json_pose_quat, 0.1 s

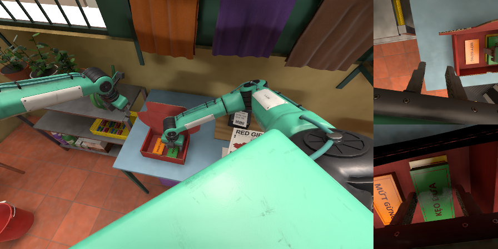R 488 -169 30, -1 -1 -100, -68 -73 1, 67. L 654 -11 269, 16 -13 -98, -86 -51 -7, 35. Base. Head -30 54. Camera 120 -38 792, 51 -29 -81, -50 -87 0
{"right": {"position": [0.488, -0.169, 0.030], "rotation": [0.005, 0.931, -0.365, -0.002], "gripper": 0.067}, "left": {"position": [0.654, -0.011, 0.269], "rotation": [0.017, 0.862, -0.496, 0.100], "gripper": 0.035}, "base": [0.000, 0.000, 0.000], "head": [-0.521, 0.944]}

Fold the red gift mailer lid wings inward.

{"right": {"position": [0.489, -0.169, 0.053], "rotation": [0.004, 0.931, -0.365, -0.002]}, "left": {"position": [0.651, -0.034, 0.299], "rotation": [0.019, 0.854, -0.511, 0.099]}}
